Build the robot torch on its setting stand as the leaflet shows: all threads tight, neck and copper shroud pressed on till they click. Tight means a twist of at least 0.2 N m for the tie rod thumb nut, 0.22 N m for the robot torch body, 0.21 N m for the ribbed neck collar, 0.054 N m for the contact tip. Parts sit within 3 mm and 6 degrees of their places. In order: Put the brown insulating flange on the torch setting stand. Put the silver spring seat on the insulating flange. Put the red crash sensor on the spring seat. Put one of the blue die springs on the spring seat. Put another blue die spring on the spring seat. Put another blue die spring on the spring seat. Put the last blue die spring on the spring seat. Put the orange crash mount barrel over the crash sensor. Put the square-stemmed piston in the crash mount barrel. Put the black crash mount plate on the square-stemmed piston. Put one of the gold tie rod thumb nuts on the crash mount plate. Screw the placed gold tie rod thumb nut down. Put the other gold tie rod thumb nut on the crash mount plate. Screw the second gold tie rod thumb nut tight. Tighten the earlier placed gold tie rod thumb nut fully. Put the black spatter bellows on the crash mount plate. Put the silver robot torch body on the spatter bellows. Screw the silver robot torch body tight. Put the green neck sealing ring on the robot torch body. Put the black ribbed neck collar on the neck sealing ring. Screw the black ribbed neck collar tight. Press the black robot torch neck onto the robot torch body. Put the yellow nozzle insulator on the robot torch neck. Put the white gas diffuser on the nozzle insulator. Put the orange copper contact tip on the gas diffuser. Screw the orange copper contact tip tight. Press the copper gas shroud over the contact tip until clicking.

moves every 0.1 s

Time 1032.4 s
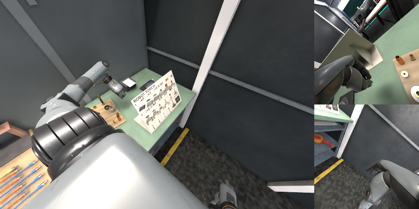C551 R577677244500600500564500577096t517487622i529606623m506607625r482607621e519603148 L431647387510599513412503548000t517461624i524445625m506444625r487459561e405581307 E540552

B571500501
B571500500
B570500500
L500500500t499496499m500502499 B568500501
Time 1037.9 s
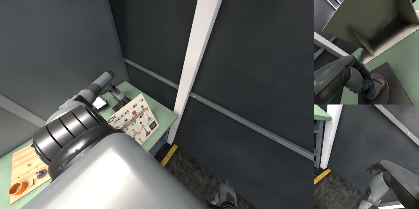C551 R577677244500600500564500577096t517487622i529606623m506607625r482607621e521603151 L431667384509599507412505547000t517462623i524445624m506445625r487459561e416588314 E540552

hold
hold
hold
Lt500502500i500499500m500499500
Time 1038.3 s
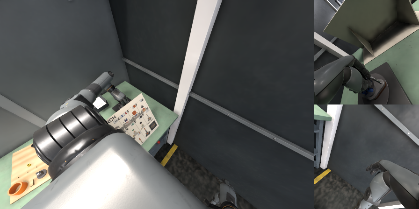C551 R577677244500600500564500577096t517487622i529606623m506607625r482607621e521603151 L430667383510599506412506547000t517462623i524445624m506445625r487459561e417588315 E540552

hold
L500500500t499502500i500499500m500499500
Li500499500m500499500
Lt500499500i500499500m500499500
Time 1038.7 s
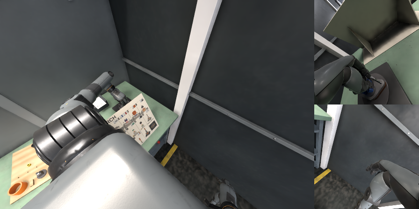C551 R577677244500600500564500577096t517487622i529606623m506607625r482607621e521603151 L430667383510599506412506547005t516464624i524443625m506443625r487459561e417588315 E540552

Li500499500m500499500
Li500499500
Li500499500
Li500499500
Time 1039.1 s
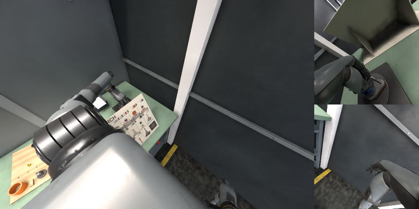C551 R577677244500600500564500577096t517487622i529606623m506607625r482607621e521603151 L430667383510599506412506547005t516463624i524442625m506443625r487459561e417588315 E540552

Lt500499500i500499500
Li500499500
Li500499500
Li500499500
